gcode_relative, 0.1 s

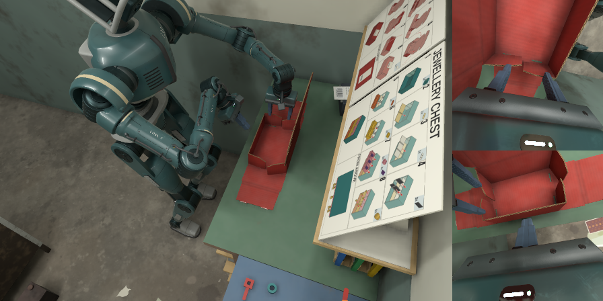R 384 39 111, 56 0 -83, -1 -100 0, 0. L 485 156 80, -3 0 -100, -100 0 3, 66. Base. Camera 676 -691 1041, -28 52 -81, 93 34 -11

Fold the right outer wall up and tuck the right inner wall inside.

T1 G91 G1 X12.7 Y-18.0 Z2.8 A0.1 B2.8 C0.2 S0.2
T2 G91 G1 X0.0 Y0.0 Z0.0 A0.0 B0.0 C0.0 S65.9
